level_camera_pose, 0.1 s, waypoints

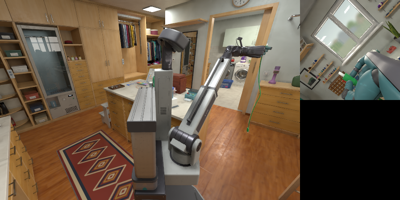R 803 26 923, 93 1 36, 36 0 -93, 0, tips 18 37 104, 19 61 104, 7 32 70, -8 29 64, -17 30 56. Base. Camera 1475, -1 39 92, 100 3 0
R701506481593501536536500407000t500500500i500500500m500500500r500500500l500500500 B500500500

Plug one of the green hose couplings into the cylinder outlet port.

R701496481t502514491i502488493m500499499r500500499l501500501 B499500500
